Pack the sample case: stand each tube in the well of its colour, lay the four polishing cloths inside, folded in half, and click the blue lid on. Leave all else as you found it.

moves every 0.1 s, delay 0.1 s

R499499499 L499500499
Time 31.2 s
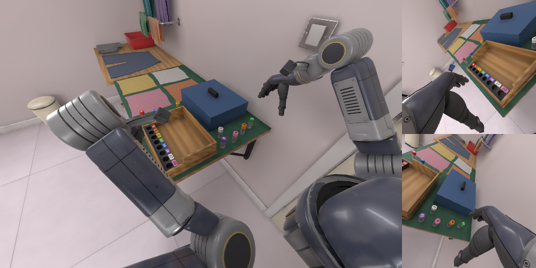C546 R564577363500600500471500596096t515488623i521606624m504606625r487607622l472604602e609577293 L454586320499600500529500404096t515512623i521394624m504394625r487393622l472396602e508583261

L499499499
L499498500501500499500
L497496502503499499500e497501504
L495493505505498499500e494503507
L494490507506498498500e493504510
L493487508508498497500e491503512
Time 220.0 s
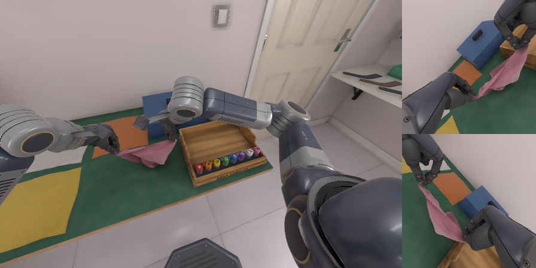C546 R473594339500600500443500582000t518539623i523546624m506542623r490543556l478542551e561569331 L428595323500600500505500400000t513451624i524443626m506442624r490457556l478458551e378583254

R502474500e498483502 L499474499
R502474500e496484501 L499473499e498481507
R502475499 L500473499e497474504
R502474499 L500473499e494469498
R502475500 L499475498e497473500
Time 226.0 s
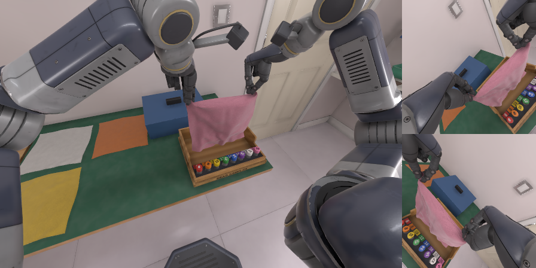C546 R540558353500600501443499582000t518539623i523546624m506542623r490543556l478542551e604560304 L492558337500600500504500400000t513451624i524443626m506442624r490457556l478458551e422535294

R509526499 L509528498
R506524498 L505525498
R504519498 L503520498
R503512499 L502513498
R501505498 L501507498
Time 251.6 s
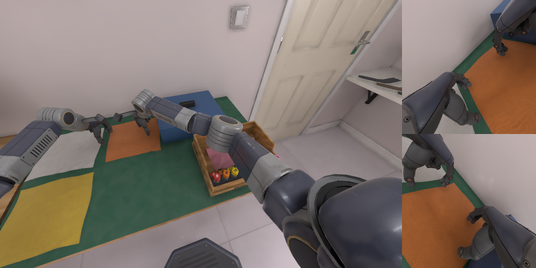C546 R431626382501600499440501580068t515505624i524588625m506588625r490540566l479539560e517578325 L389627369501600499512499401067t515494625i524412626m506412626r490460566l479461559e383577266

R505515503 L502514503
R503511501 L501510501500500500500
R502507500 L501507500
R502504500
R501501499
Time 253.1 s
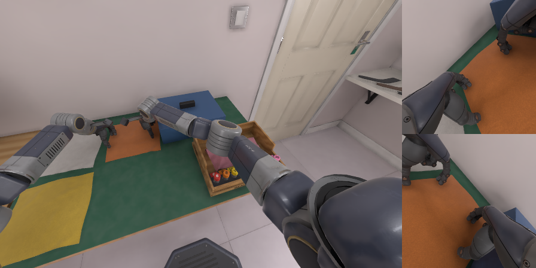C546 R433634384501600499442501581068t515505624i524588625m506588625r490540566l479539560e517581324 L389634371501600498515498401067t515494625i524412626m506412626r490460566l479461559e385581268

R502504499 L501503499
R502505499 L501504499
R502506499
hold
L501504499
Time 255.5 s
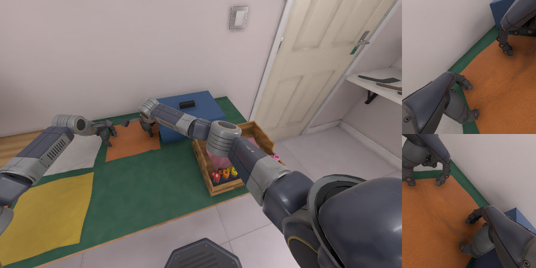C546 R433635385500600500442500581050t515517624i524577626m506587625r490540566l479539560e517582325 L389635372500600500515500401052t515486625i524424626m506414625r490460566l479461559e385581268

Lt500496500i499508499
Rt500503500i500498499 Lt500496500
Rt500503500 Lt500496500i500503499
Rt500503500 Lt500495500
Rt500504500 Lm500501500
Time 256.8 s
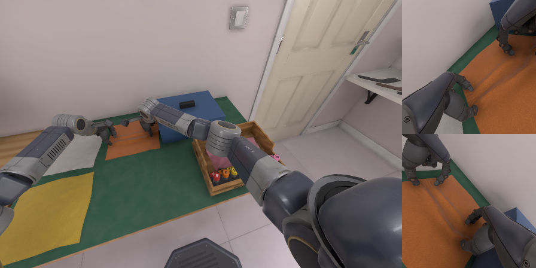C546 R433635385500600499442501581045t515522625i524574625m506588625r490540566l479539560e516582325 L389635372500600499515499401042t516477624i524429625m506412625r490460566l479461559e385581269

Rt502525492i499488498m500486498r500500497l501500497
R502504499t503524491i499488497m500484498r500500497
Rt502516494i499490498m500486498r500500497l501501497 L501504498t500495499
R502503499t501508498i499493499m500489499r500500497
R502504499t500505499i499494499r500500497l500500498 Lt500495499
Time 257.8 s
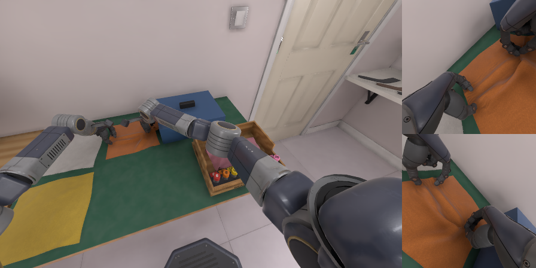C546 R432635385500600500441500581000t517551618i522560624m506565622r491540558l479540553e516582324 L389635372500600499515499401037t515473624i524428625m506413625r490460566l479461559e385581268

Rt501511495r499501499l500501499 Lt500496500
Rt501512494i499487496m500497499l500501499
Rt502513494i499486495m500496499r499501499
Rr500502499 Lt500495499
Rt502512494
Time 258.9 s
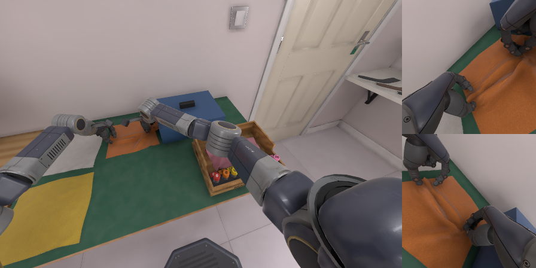C546 R433635385500600500442500581000t516553620i523558625m506563623r490543556l478542551e517582324 L389635372500600499515499401032t515467625i524428625m506413625r490460566l479461559e385581268

L501504499t500496499
Ri498485494 Lt500494499
hold
Rt502514492 Lt500497500
Rm499493497 Lt500497500
R502505497 Lt500497500
Lt500496500
hold
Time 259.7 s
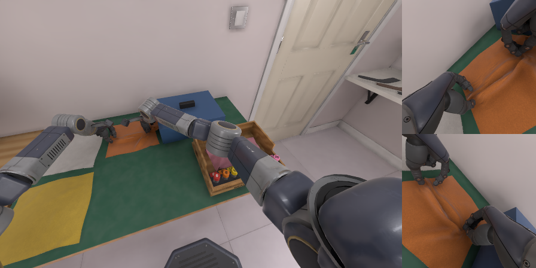C546 R433635385500600500442500581000t516553620i525557625m505562623r490543556l478542551e517582325 L389635372500600499515499401027t515462625i524428625m506413625r490460566l479461559e385581268

Lt500495499
Lt500492499
Lt500494499m500501500
L501503499t501487495i499505499m500506499r500500499l500500499
Lt502477490i499510498m500512499r500500497l501500497
Lt503474486i498513497m500515498
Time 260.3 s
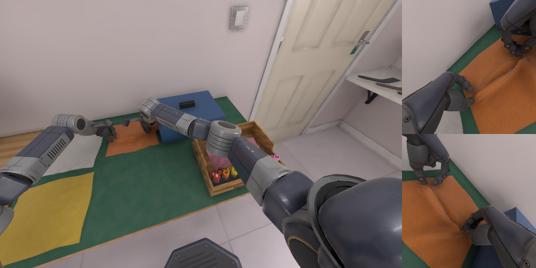C546 R433635385500600500442500581000t516554619i525557625m505562623r490543556l478542551e517582324 L389635372500600499515499401015t516452623i524431625m506414625r490460565l479461559e385581268

L501503497t502483491r500500497l501499497
L500503497i499510497m500510498r500500497l501500497
R502504497 Lt503488494i499511497l500500498
L500503498r500500497l500500498
R502505497 Ll500500498
L501504498t502488494r500499497l500499498
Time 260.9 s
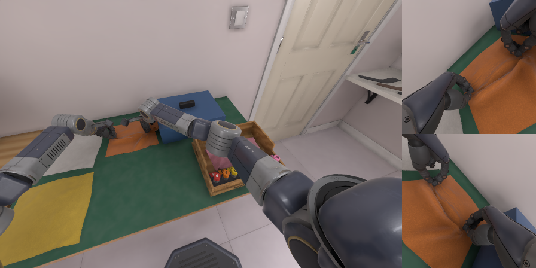C546 R433635385500600500442500581000t515554619i525556625m505562623r490543556l478542551e517582324 L389635372500600499514499401000t516441618i524433624m506423624r491460561l479461554e386582268

Li498512497
Lm500507499r499499498l500499499
Lt502488494r499499499l500499499
Lt502487494m500508499
Li498513496r500499499l500499499
Lt503487493r500499499
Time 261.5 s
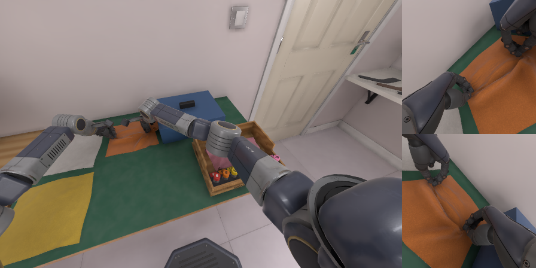C546 R433635385500600500442500581000t515554619i525556625m505562623r490543556l478542551e517582324 L389635372500600500514499401000t515440619i524433625m506423624r490458557l478459551e385582268

L500504498t503485492i498515496m500510498r500499499
R502506497
hold
Lm500510498
Li498515496
hold
Li498516495
L501504497m499507498
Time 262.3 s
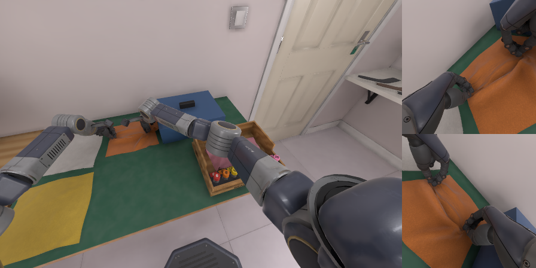C546 R433635385500600500442500581000t515554619i525556625m505562623r490543556l478542551e517582324 L389635372500600500515500401000t515440620i525434626m506428624r490457556l478458551e386582268

R502505497 L501503497
R502504497 L501502498
R502502497 L501501498
R502501497 L501499498
R502498497 L501497498
R502496497 L501494498
R502492498i497490496 L501491499
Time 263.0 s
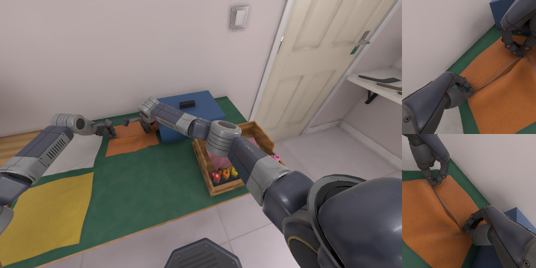C546 R433635384500600499442501581000t515554619i524553624m505562623r490543556l478542551e517582324 L389634371501600498515498401000t515440620i525435625m506429624r490457556l478458551e386581268

R502490499 L501490499i497515495
R502489499t504511494 L501489499
R501489499 L501489499
R501489499m501496499 L501489499
R501491499t501489506i501500502m501501503r500497510l501497509 L501491499
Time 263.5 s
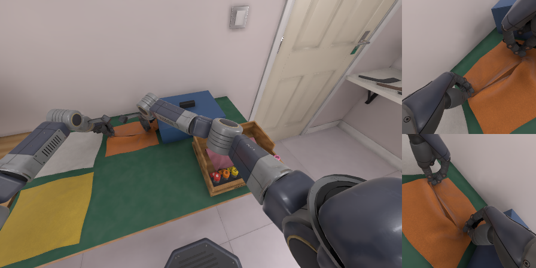C546 R433631384501600499442501581000t514556618i523551623m505560622r490543556l478542551e518580325 L389630371500600498515498401000t515440620i525435625m505429624r490457556l478458551e385579268

Rm501501503
Rt501488505i500498501m501499502
R501499499t501490503i499500500m500494501 L501499499
Rt502483502i500511500m500502500
Rt503482501i500516500m500513500 L500497499
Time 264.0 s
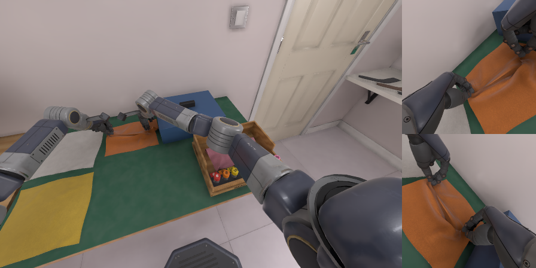C546 R433628384501600499442501581000t513545624i524551626m506559626r490540566l479539560e518579325 L389627371501600498515498401000t515440620i525435625m505429624r490457556l478458551e385578268

Rt501474500i501525500m500517499 L499497498
R502498499t500478500i499517500m500518500 L498497498
Ri500514500 L499497498
R501498499 L499497498
L499497498
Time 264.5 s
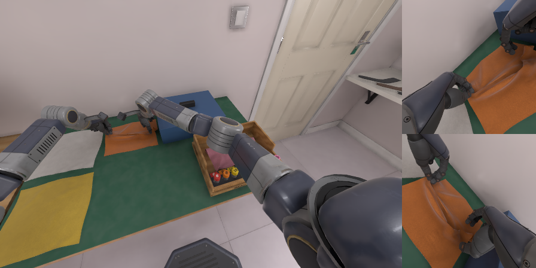C546 R433627384501600499442501581050t515514625i524578626m506580625r490540566l479539560e518579325 L388626371501600498515498401000t515440620i525435625m505429624r490457556l478458551e384578267

R501498498 L498497499
L498497499
L499497498
L499497498
R501498499 L499497498
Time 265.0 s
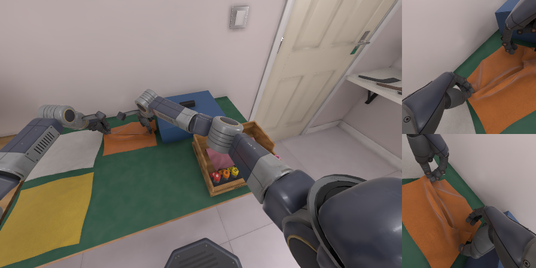C546 R433627384501600499442501581055t515512625i524582626m506581625r490540566l479539560e518579325 L387625370501600498515498401000t515440620i525435625m505429624r490457556l478458551e384577267

L498497498
hold
L499497499
R502498498 L499497499
L499497498
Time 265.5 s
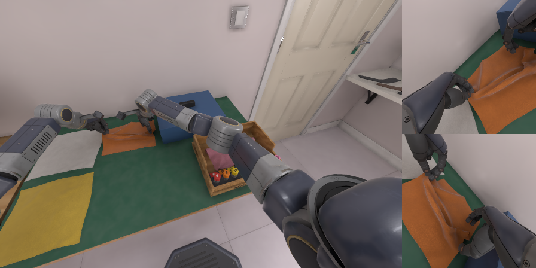C546 R433627384501600499442501581055t515512625i524582626m506581625r490540566l479539560e518579325 L386624370501600498515498401000t515440620i525435625m505429624r490457556l478458551e384577267

hold
hold
R501500499
R498504499
R496508499
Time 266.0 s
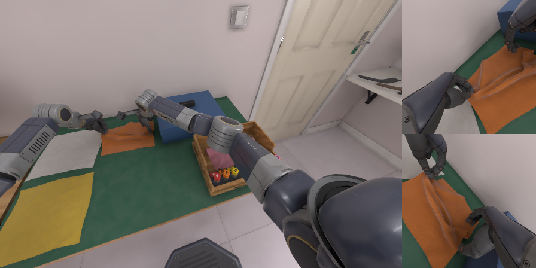C546 R433627384501600499442501581055t515512625i524582626m506581625r490540566l479539560e518579325 L385624370501600498515498401000t515440620i525435625m505429624r490457556l478458551e383577266

R496511499501500501500
R497511499
R498511499
R500510499
R501506499
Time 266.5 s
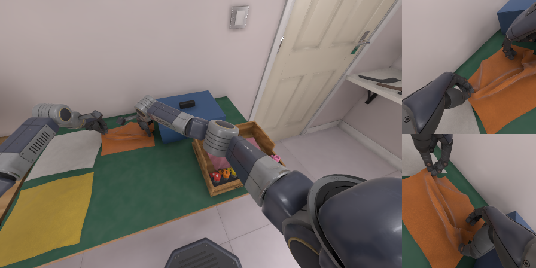C546 R431632384500600499442501581055t515512625i524582626m506581625r490540566l479539560e515581324 L385624370501600498515498401000t515440620i525435625m505429624r490457556l478458551e383577266

hold
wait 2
R502500499
R502501499
R502502499
R502502499
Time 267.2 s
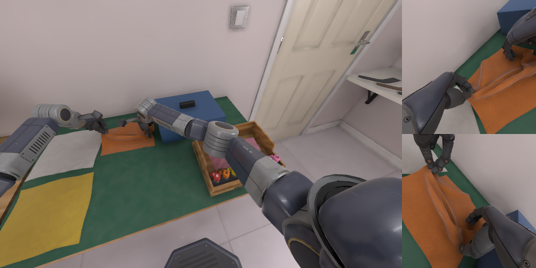C546 R431634384500600499442500581055t515512625i524582626m506581625r490540566l479539560e515582323 L385624370501600498515498401000t515440620i525435625m505429624r490457556l478458551e383577266

R502502499
hold
Ri499500499
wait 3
Rt500505499i500496500m500496500
Rt500505500i501495501m500495500
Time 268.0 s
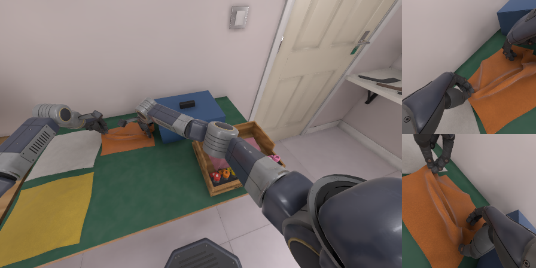C546 R430635384500600500442500581055t515512625i523581625m506581625r490540566l479539560e515582323 L385624370501600498515498401000t515440620i525435625m505429624r490457556l478458551e383577267

Rt500505500i501495500
Rt500504500i500495500m500495500
Rt500505500i500495500m500495500
Ri500496500m500495500
Rt500505500i500495500m500495500 L501499500
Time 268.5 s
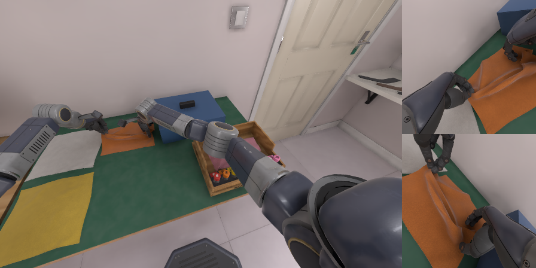C546 R430635384500600500442500581045t515516625i524573625m506578625r490540566l479539560e515582323 L385624370501600498515498401000t515440620i525435625m505429624r490457556l478458551e383577267

Rt500505500i500495500m500495500
Rt500505500i500495500m500495500
Rt500506500i500495500m500494500
Rt500506500i500495500
Rt500507499i500495500m500494499
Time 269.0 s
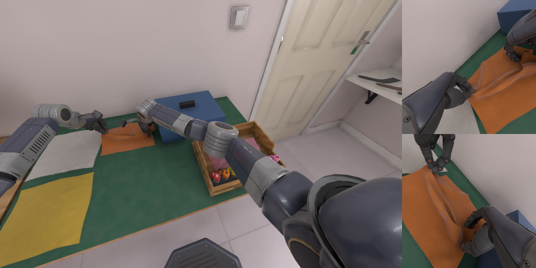C546 R430635384500600500442500581036t515519625i524566625m507573626r490540566l479539560e515582323 L385624370501600498515498401000t515440620i525435625m505429624r490457556l478458551e383577267

Rt500507499i500495500m500494499
Rt500507499i500495500m500494499
Rt500502500i500495500m500495500
Ri500494500m500496500
Ri499493499m500496500
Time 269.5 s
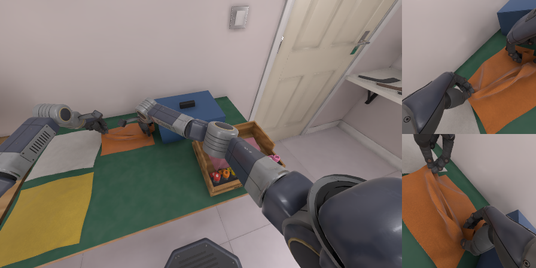C546 R430635384500600500442500581024t515523625i524560626m507565625r490540566l479539560e514582323 L385624370501600498515498401000t515440620i525435625m505429624r490457556l478458551e383577267

Ri499498499m500495500
Rm500495500
Rm500495500
Rm500495500
R502503499m500495500
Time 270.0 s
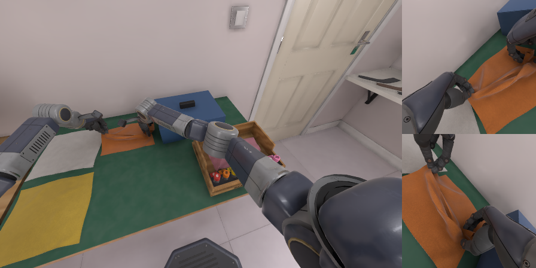C546 R430635384500600500442500581020t515524624i524558625m507558625r490540566l479539560e515582323 L385624370501600498515498401000t515440620i525435625m505429624r490457556l478458551e383577267

Rm500495500
Rm500494500
R502502498t500504499m500499499
Rt501516497i499495498m499494497r500500499l500500499
Rt502526493i498489496m499490494r500500497l500500497
Rt503531490i498487495m499488494l501500497
Ri498489496m499490495r500500497
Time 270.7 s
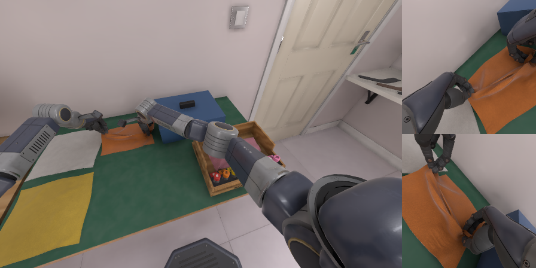C546 R430635384500600500442500581003t515534623i523553624m506550623r490540565l479539559e514582323 L385624370501600498515498401000t515440620i525435625m505429624r490457556l478458551e383577267

Ri498489496r500500497l501501497
R501502499t503522491i498488496m497489495
Rt503523490i498487495m497488494r500500497l500500498
Rt503525490i497487495r500501497l500500498
Rm497487494l500500498
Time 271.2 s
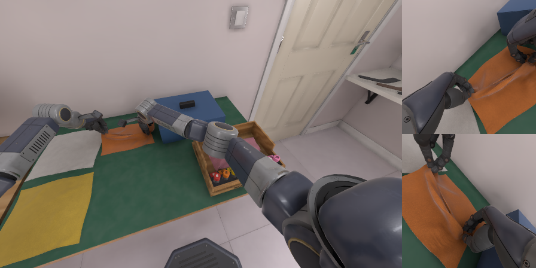C546 R430635384500600500442500581000t516535623i524551624m508549624r490540560l479540555e514582323 L385624370501600498515498401000t515440620i525435625m505429624r490457556l478458551e383577267

Rr500501498l500501498
Ri496487495m499487493r500501498
Rt503527490l500501499
Rt503527489i496486494r499501499l500501499
R502501499t503528489m498487493r499501499 L501498499
R502497499i496485494m497486492r500502499l500501499 L502496497
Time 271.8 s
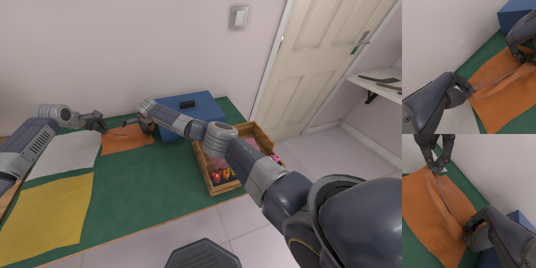C546 R430635384500600500442500581000t515534624i523551625m507548625r490542556l478541552e514582323 L385624370501600498515498401000t515440620i525435625m505429624r490457556l478458551e383577267

R502491498 L503492495
R502484498t504529488 L503488493501501500500
R502479498i499485493 L503485492501502500500
R502478498500501500500 L503485492500502501500
R502478497500502500500t503530488 L504486492500502501500
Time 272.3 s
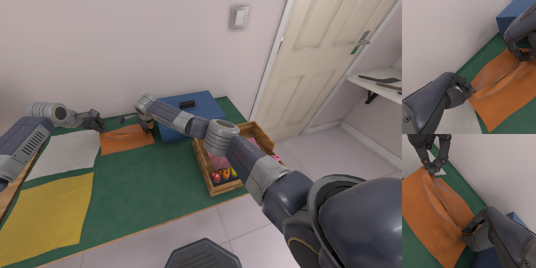C546 R431629384500600499442500581000t515534624i521549625m507547625r490543556l478542551e515580324 L386619367501600499513499401000t515440620i525436625m505429624r490457556l478458551e382576264

R503479496500502499500i494488495 L504486491501502500500
R503479495500502499500t503531487 L504485492501502500500e496494495
R502479494500502500500 L504485492500502500500e496491495
R503480494 L504486491500502500500
R504480493500501500500 L505487491
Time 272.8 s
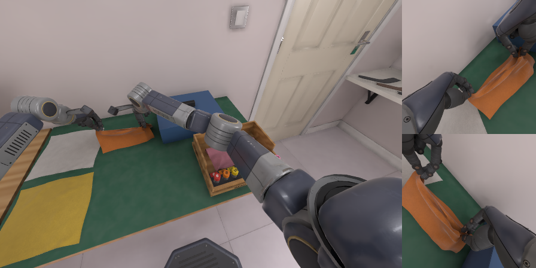C546 R431618382501600500445501583000t516534625i526547625m507548626r490543556l478542551e516576326 L387612363500600500510500400000t515440620i524436625m505429624r490457556l478458551e379573260

R504481492500502500500 L504486491500501500500
R504481490 L505486491
R505481490e507492503 L505487491500502500500
R506482490500501500500 L505487491
R505483490 L504487491499501500500
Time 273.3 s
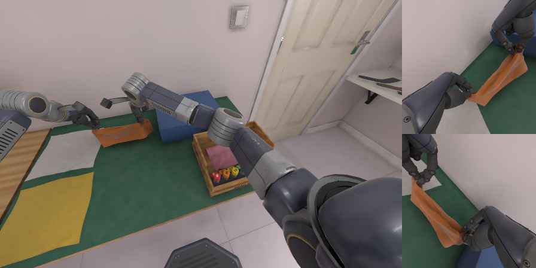C546 R433608378500600500447500585000t516534625i526547625m507548626r490543556l478542551e519572327 L389605359500600500507500400000t515440620i524436625m505429624r490457556l478458551e377570257

R504484490 L504488492499501500500
R504486492500501500500 L503490493500501500500
R504490494 L503492494
R502494496 L503495496500501500500
R501497498
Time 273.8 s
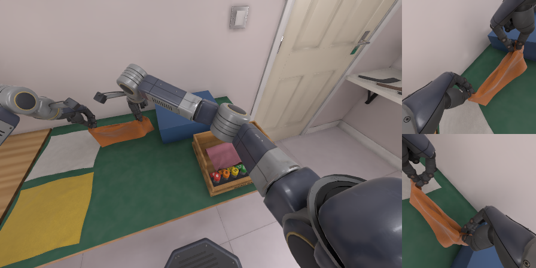C546 R434600374501600500448500586000t516534625i526547625m507548626r490543556l478542551e521570329 L390599355500600500505500400000t515440620i524436625m505429624r490457556l478458551e376568255

hold
hold
hold
R506495494 L505494494
R510490488 L509488488
